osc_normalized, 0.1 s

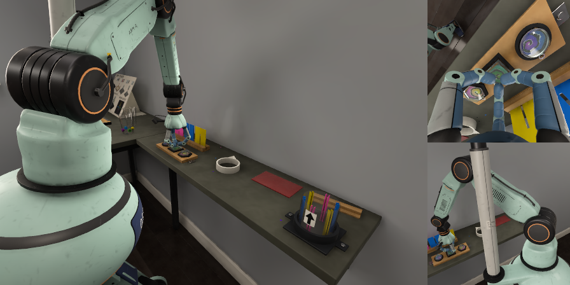R 227 463 31, 0 1 -100, 79 61 1, 10, tips 0 -15 131, 11 6 130, -11 6 131. Base. Camera 98 -463 410, 29 88 -36, 95 -31 1

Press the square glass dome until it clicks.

[0.000, 0.000, -0.017, 0.000, 0.000, 0.000, 0.77, 0.000, 0.000, 0.000, 0.000, 0.000, 0.000, 0.000, 0.000, 0.000, 0.000, 0.000, 0.000]
